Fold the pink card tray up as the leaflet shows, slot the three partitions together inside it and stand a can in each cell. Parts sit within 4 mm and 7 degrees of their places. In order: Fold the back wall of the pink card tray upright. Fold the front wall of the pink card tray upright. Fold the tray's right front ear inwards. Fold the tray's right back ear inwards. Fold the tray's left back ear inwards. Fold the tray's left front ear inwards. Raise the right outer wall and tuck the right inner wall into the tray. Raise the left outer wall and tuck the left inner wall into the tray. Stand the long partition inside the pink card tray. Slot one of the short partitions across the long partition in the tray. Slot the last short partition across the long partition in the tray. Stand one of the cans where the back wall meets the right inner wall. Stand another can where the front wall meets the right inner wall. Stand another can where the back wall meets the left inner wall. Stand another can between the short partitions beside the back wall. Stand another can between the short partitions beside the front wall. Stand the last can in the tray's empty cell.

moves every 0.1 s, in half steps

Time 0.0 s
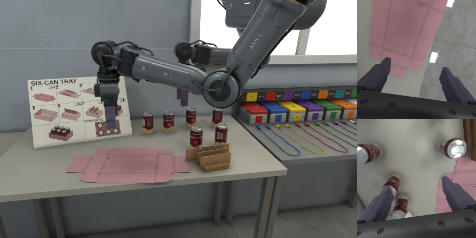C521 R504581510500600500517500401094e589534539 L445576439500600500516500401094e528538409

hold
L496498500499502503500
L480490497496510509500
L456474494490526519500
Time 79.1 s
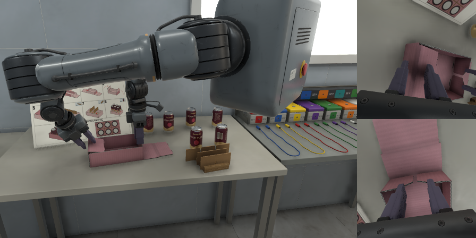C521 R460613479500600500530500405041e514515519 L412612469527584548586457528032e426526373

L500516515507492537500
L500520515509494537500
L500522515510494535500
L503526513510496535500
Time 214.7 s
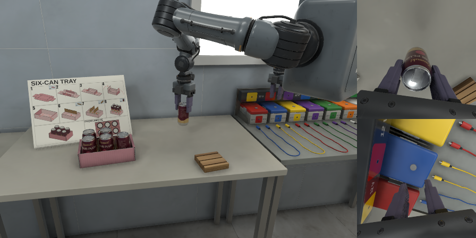C521 R632593570500600500565500424032e701499572 L506594521500600500580500439052e491496453

L410476447500494500500
L412476447500494500500
L412476447498494500500
L412476447498494500500
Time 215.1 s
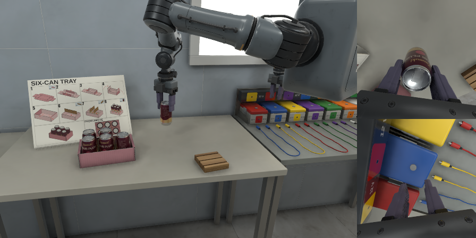C521 R632593570500600500565500424032e700499572 L483588508500600500583500444052e487493439

L410476447500492502500
L410474445500494502500
L412476445500494500500
L412476449500494500500e499490470
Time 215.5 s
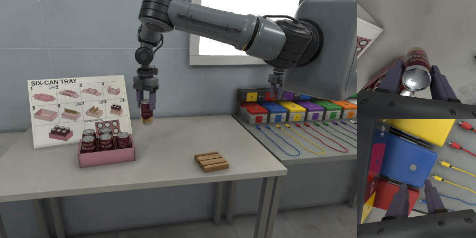C521 R632593570500600500565500424032e700499572 L463583496500600500585500448052e485492429

L412478447500494500500e501490480
L414478449500494500500e501494486
L428486455500494502500
L445492468500496502500
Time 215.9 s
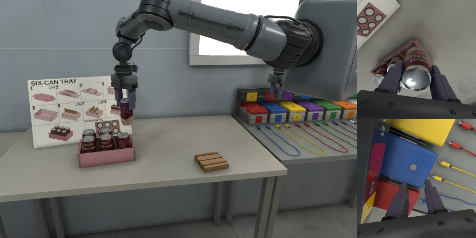C521 R632593570500600500565500424032e701499572 L445579484500600500588500452052e485490425

L471498483
hold
hold
hold
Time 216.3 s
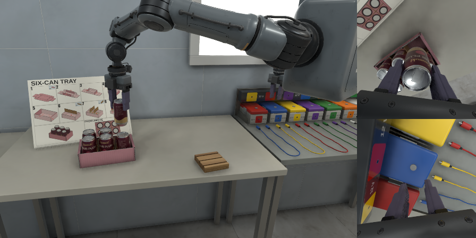C521 R632593570500600500565500424032e700499572 L441579482500600500588500452052e485491425

L500528500
L500558500
L502574498
L502576502e492548506
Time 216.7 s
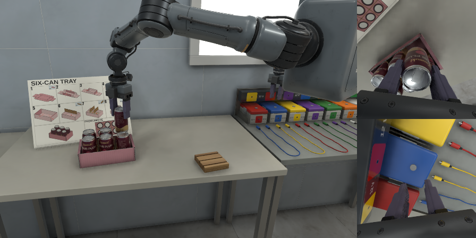C521 R632593570500600500565500424032e700499572 L442590482500600500588500452052e484496426

L500578502
L500574498
L500558500
L498542500500500500512e498532506
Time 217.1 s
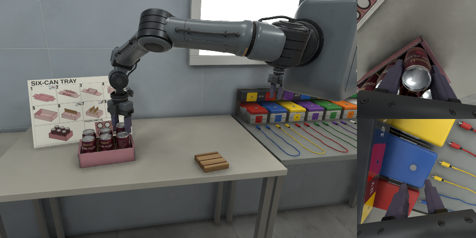C521 R632593570500600500565500424032e700499572 L442606482500600500588500452052e483505428

L498522502e498524502
L500508500
hold
hold
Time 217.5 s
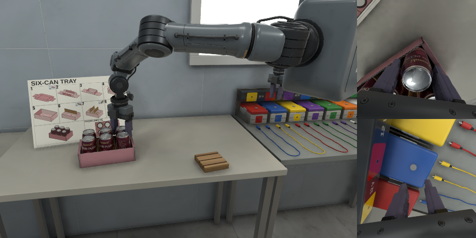C521 R632593570500600500565500424032e700499572 L442609482500600500588500452064e483509429

hold
hold
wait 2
L500476500
L500450498
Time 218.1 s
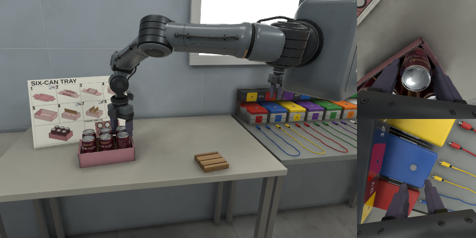C521 R632593570500600500565500424032e700499572 L442607482500600500588500452064e483508428

L496428496
L494418490500500500530
L491414480
L487416470
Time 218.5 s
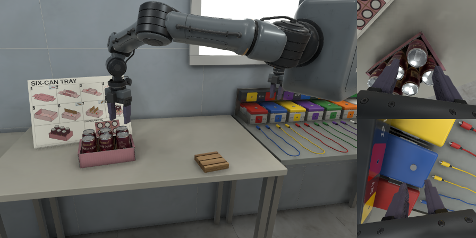C521 R632593570500600500565500424032e700499572 L440590480500600501588501452064e483499423

L485420465
L485422467e507460480
L489436474e508458488
L493454482e508468492
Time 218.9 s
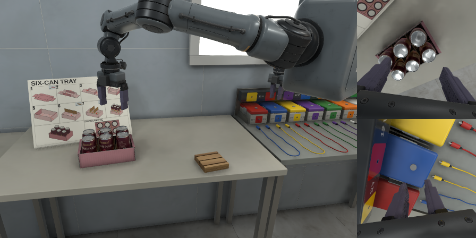C521 R632593570500600500565500424032e700499572 L437573473500600501588500452094e484491418

L496478490e504486498
hold
hold
hold
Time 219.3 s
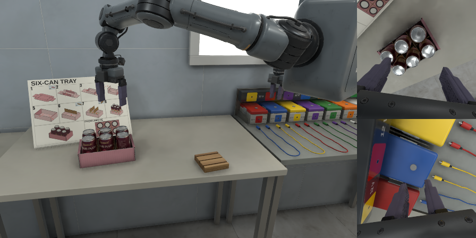C521 R632593570500600500565500424032e700499572 L437570472500600500588500452094e485489418

hold
hold
hold
hold
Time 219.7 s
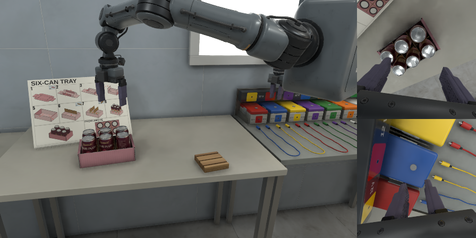C521 R632593570500600500565500424032e700499572 L437570472500600500588500452094e485489418

hold
hold
hold
hold
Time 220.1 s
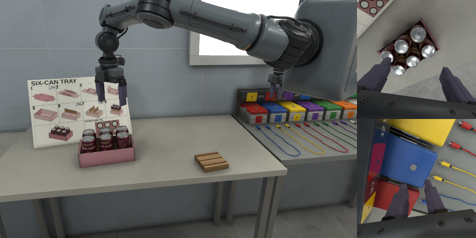C521 R632593570500600500565500424032e700499572 L437570472500600500588500452094e485489418

done
